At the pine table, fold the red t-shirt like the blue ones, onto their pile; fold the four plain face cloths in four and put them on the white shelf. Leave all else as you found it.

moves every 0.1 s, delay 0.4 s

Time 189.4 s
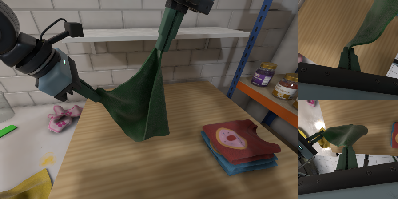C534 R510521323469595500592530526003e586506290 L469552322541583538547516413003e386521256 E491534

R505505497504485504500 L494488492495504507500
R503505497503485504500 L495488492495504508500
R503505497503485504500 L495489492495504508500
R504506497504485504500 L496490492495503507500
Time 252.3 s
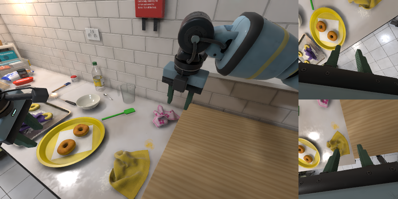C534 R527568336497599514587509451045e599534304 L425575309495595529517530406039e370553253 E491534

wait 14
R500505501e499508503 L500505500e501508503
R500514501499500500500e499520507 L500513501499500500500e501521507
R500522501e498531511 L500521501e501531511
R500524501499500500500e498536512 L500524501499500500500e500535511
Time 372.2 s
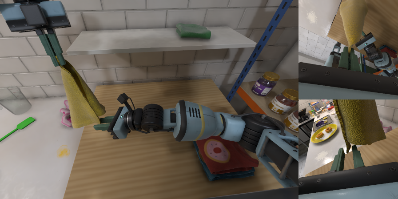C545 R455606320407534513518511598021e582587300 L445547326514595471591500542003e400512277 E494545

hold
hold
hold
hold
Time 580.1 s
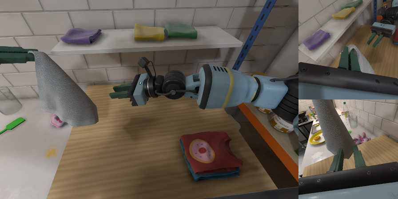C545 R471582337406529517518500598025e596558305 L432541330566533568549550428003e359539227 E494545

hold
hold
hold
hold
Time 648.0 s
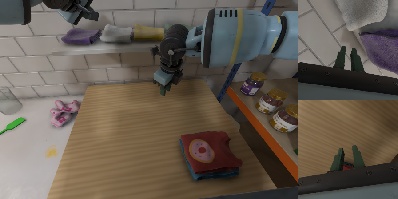C545 R520592350498598520565486574022e588524304 L447535401508547588430565472015e411510282 E494545

L510504507499510514500
L510505507499510513500
L509504507499509513500
L509503507499508512500
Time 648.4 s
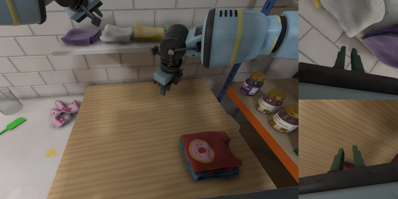C545 R520592350498598520565486574022e588524304 L453537405511551585413547483015e417514287 E494545

L509503506499508512500
L508503506499508511500
L507503506499507510500
L507502506499507510503
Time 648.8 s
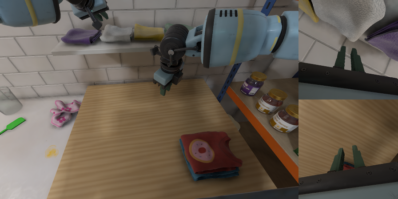C545 R520592350498598520565486574022e588524304 L457539408513555583404528496015e423518291 E494545

L507503505499507510500
L506503505499506509500
L504506503500503506500
L502510501500501502500
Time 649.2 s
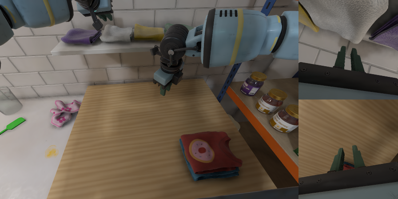C545 R520592350498598520565486574022e588524304 L460540410514558581401514507015e432522294 E494545

L498512501
L499515501
L500515501
L500515501
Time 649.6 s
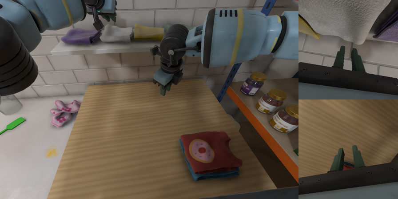C545 R520592350498598520565486574022e588524304 L463542412513561578401500516018e442526295 E494545

L500513501500500500497
L500511501
L500507500
hold
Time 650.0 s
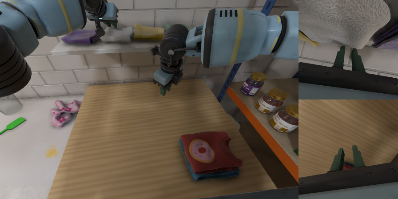C545 R520592350498598520565486574022e588524304 L463548413513561578401500516018e438528296 E494545

hold
hold
L500504501499500500503
hold
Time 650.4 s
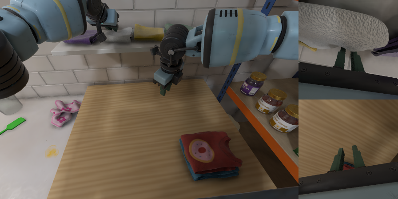C545 R520592350498598520565486574022e588524304 L463551413513560579401500516015e436529296 E494545

L500505500
L500505500499500500497
hold
hold
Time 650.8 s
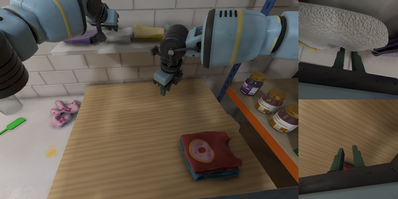C545 R520592350498598520565486574022e588524304 L463551413513560579401500516018e436529296 E494545

hold
L500492500
L500480500
L500475499
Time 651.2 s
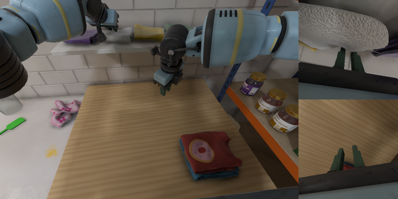C545 R520592350498598520565486574022e588524304 L463552413513560579401500516015e436529296 E494545

L500476496500500500507
L499481492499498499500
L497485489498496497505e484481494
L496488483498495496500
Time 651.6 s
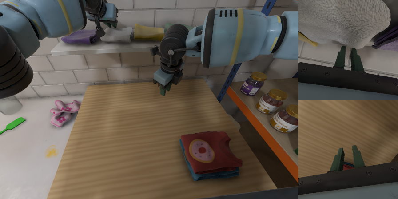C545 R520592350498598520565486574022e588524304 L463546413513561578401501516015e439528296 E494545

L494490476497494495506
L493489468497494495500
L490493461496494494505
L489496458496493494500
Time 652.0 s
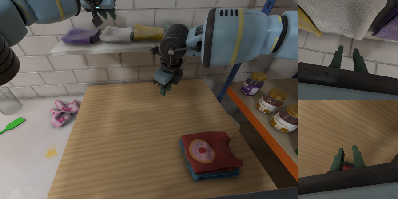C545 R520592349498598520565487574022e588523303 L462538409512562578401503512026e438522294 E494545

L489499459495492494506e470477476
L490501462495492495500e476480476
L489501462494491495506e479483477
L487503463494490495500
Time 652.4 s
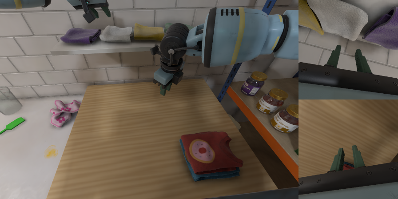C545 R520591349498598520565486574022e588524303 L459534394509564576401512502037e421510286 E494545

L486502464494490495505e477496483
L486502465494491495500
L486503465494491495504
L486504467495492495500e479502485
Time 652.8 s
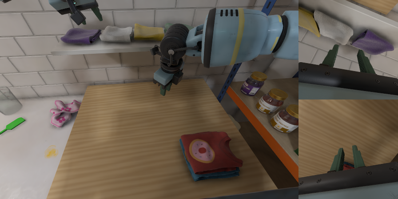C545 R520592350498598520565486574022e588524304 L454534379505568573402518490049e409501275 E494545

L487503468495492496505e478508488
L486504470495492496500e480509489
L487504473495492496503
L488504474496493496500
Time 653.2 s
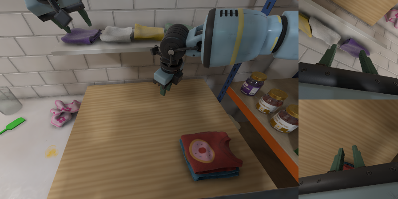C545 R520592350498598520565486574022e588524304 L448535362500574567407524473058e399500267 E494545

L488504475496494497504e483510490
L487505476496494497500e484512492
L487506477496494497500
L491504483497495498500
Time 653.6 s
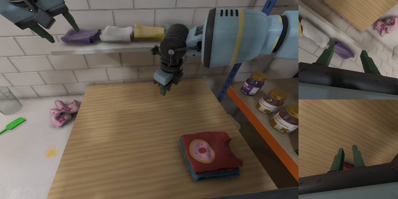C545 R520592350498598520565486574022e589524303 L442536348497579562412528460066e390502261 E494545

hold
hold
hold
hold
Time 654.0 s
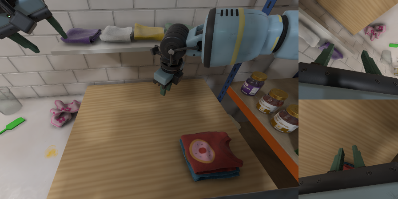C545 R520592350498598520565486574022e589524303 L436538338495582557418529451070e383506256 E494545

hold
R496502493500500500507
R493505487500500500513
R491506484
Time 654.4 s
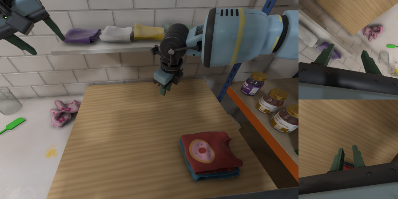C545 R520592350498598520565486574022e588524303 L436539337495582556418529450070e382506255 E494545

R490506483500500500508
R489507481
R488507479500500500508
R487508478
